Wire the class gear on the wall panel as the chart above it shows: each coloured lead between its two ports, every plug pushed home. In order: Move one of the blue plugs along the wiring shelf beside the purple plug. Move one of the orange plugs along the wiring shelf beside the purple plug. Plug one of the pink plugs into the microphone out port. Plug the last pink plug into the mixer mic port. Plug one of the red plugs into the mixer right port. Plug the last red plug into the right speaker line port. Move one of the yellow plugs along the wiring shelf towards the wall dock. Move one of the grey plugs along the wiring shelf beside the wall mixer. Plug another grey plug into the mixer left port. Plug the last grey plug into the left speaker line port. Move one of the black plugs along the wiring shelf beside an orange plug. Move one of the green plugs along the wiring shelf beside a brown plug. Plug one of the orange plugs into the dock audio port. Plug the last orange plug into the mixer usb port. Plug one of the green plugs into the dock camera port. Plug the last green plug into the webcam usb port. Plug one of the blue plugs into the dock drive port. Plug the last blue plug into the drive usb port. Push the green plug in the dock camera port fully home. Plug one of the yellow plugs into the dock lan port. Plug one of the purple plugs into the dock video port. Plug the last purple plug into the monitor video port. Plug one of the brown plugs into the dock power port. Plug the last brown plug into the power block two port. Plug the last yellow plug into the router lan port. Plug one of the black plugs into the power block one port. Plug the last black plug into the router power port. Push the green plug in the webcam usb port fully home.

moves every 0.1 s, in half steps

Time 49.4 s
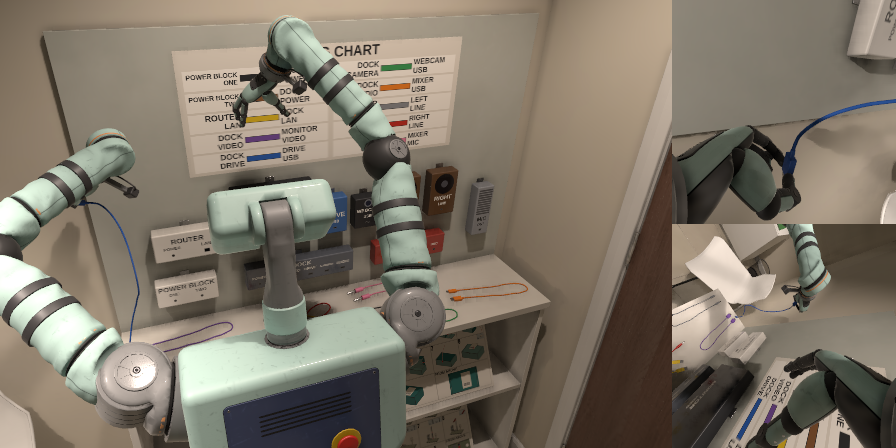C529 R462580513512585552402518493081t513490603i518589604m503590605e527586471 L362622488437575477534500406006t513473590i515449592m506462552e368606410

L560550520501500497500t503482489i503517489
L560550520502500496500t503480488i504519488
L561548519502500496500t504478486i504520486
L560550517501500497500
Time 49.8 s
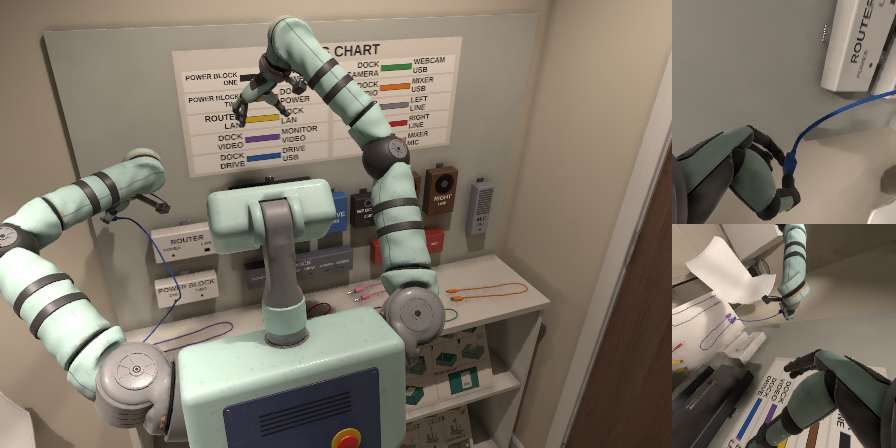C529 R462580513512585552402519493081t513490603i518589604m503590605e527587471 L375634493439576478535501406005t513473590i516449592m506462552e371607416

L561552514501500497500
L560552512501502494500
L557552512
L556552510502502496500
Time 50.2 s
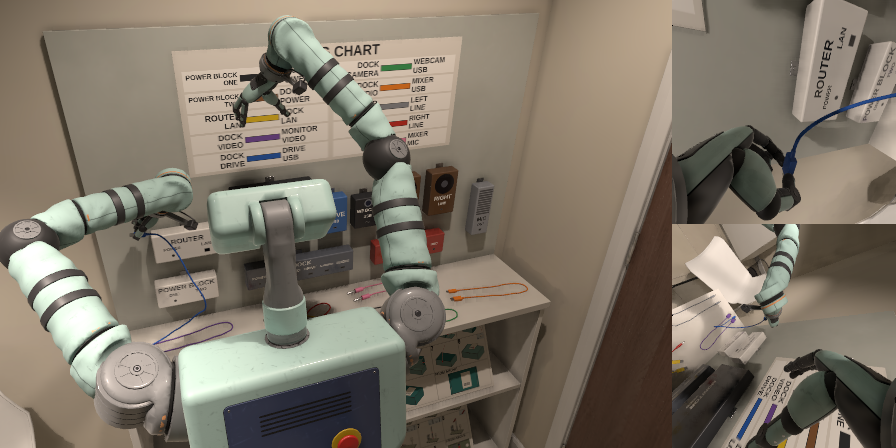C529 R462580513512585552402519493081t513490603i518589604m503590605e527587471 L387647496440577479534500406005t513473591i515449592m506462552e375608423

L557554509502502496500
L556556508501502494500
L554558504501504494500
L547562497502502496500
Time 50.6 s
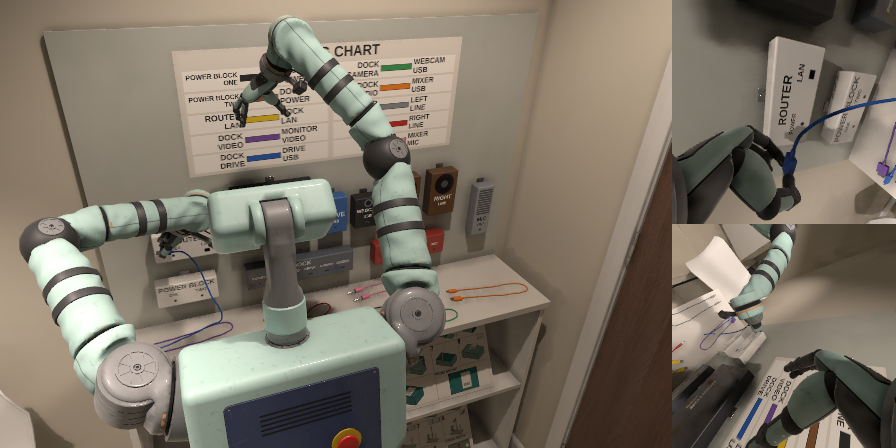C529 R463580513512585552402518493081t513490603i518589604m503590605e527587471 L398659498442579480532500405005t513473591i515449592m506462552e380611431

L539564490502500496500
L534568482501498494500
L527570476503498493500
L522570472503498493500
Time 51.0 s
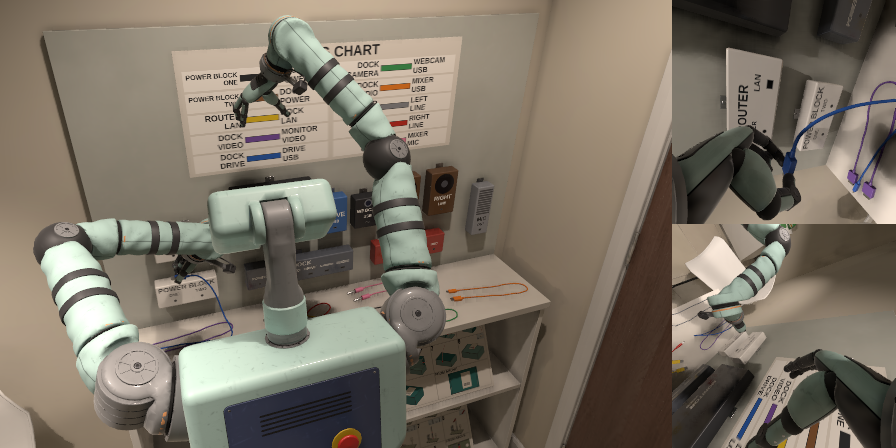C529 R463580513512585552402518493081t513490603i518589604m503590605e527586471 L406677494446582481533500406005t513473591i515449592m506462552e382616435

L518570470501498494500
L512572472502498496500
L507572475505500497500t504479487i504519487
L496574476505502497500t504481489i504517489
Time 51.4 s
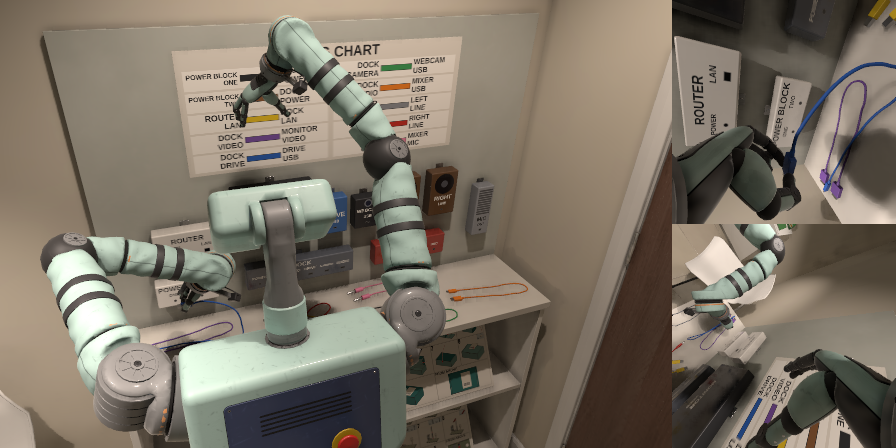C529 R463580513512585552402518493081t513490603i518589604m503590605e527587471 L408693489448584483534502406005t514473591i515449592m506462552e381623438

L485574479506502498500t503483490i503515490
L479574480509502499500t502487493i502511494m500500499
L478572481509502499500t501489494i502510495
L473570482507502500500
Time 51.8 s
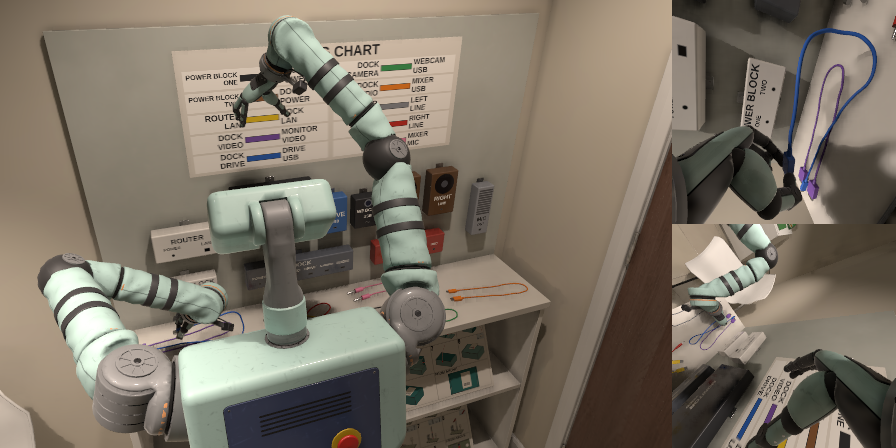C529 R462580513512585552402518493081t513490603i518589604m503590605e527587471 L403710485449585488532507406005t514474591i515450592m506462552e377634437

L469570483504502499500m500500501
L467564487503502501500
L466558489t502487493i502511494
L473546492t502485492i502513493
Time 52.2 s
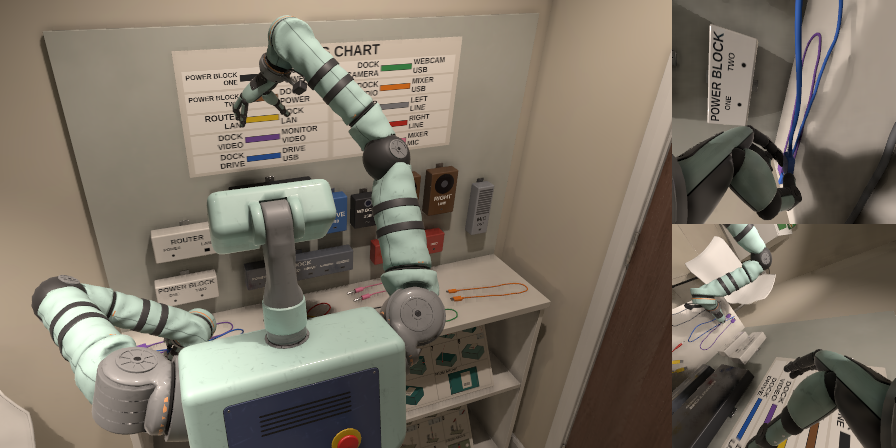C529 R462580513512585552402518493081t513490603i518589604m503590605e527587471 L397723483448585490532508405005t514473591i515450592m506462553e373644435

L480536492t503483491i503515491
L488526494t502487494i501511494
L495520496t502489495i498509495
L498510497
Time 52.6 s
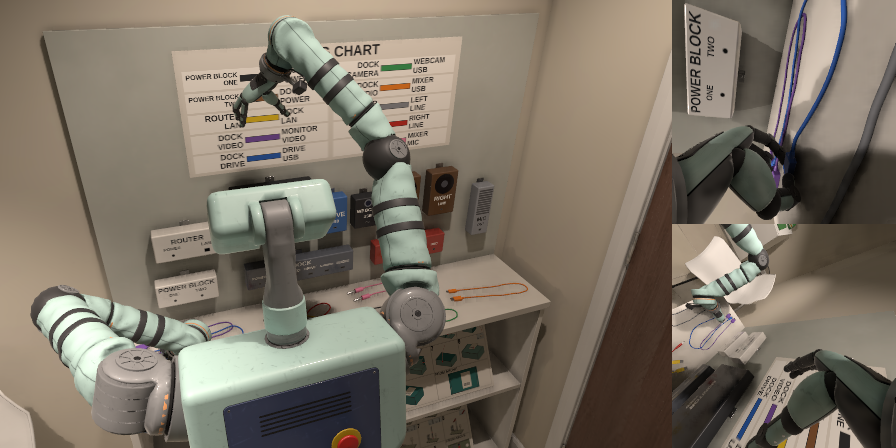C529 R462580513512585552402518493081t513490603i518589604m503590605e527587471 L393731482448585490532508406005t513473591i518450592m506462553e372649433

L501500497
hold
hold
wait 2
L500498500
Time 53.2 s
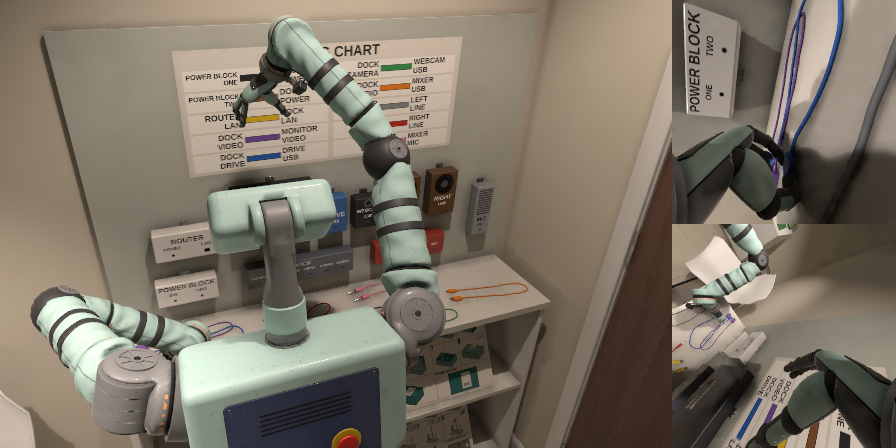C529 R462580513512585552402518493081t513490603i518589604m503590605e527587471 L393731482448585490532508405005t513473591i516449592m506462553e372650433

hold
L499496498
Lt504489494
hold
